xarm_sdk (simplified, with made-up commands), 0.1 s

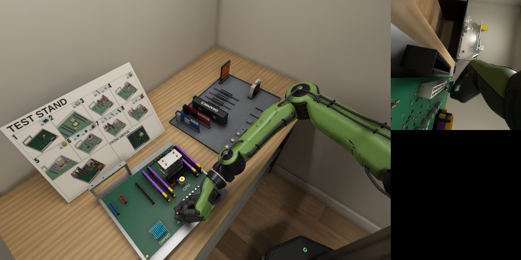R 508 -373 53, 87 -22 -45, 28 95 9, 2, tips 15 34 124, 16 58 126, 7 45 63, -10 43 56. Base. Camera 535 -139 730, -21 -59 -78, -94 34 0
arm.set_servo_cartesian([508.0, -372.8, 53.3, 168.5, 62.9, 153.1])
arm.set_gripper_position(16)
arm.move_thumb(14.8, 34.5, 124.1)
arm.move_index(15.8, 57.8, 125.7)
arm.move_middle(6.8, 44.7, 63.2)
arm.move_ring(-10.1, 43.2, 56.1)
base.move(0.0, 0.0, 0.0)

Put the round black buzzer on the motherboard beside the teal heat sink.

arm.set_servo_cartesian([507.0, -372.8, 50.1, 168.4, 62.9, 152.6])
arm.set_gripper_position(3)
arm.move_thumb(16.2, 47.9, 119.5)
arm.move_index(17.8, 44.0, 120.7)
arm.move_middle(6.7, 44.8, 63.1)
